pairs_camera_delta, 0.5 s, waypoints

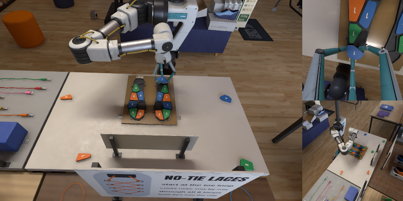R 72 -127 992, 7 61 79, -93 -25 27, 46, tips 0 -29 199, 25 14 199, -26 15 199. Base. Camera 733, 3 -63 -78

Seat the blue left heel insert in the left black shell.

position x=+2 y=-2 z=+2 rotation rx=+0.3 ry=+0.4 rz=-0.4 grip=-14 thumb thumb_x=+0 thumb_y=+3 thumb_z=-1 index index_x=-6 index_y=-4 index_z=-1 middle middle_x=+6 middle_y=-2 middle_z=-1 | base forward=+0 left=+0 turn_left=+0.0
